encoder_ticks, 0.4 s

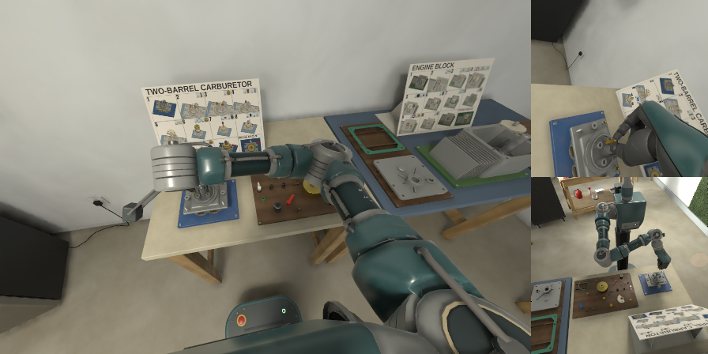R joints 72 10 -76 115 38 -95 49, 448 149 140, 17 -15 -97, 77 64 4, 0, tips 15 38 125, 16 56 126, 7 44 69, -10 41 61, -21 40 56. Torso joints 689. Base. Head -10 52. Camera 128 -14 555, 60 -11 -79, -17 -98 0
2866,2161,1183,3360,2479,969,2610,0,15,38,125,16,56,126,7,44,69,-10,41,61,-21,40,56,689,0,0,2048,1934,2640

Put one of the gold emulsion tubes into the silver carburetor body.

2848,2172,1172,3348,2470,991,2601,0,16,42,123,17,52,124,7,44,71,-10,41,63,-21,40,56,689,0,0,2048,1934,2640
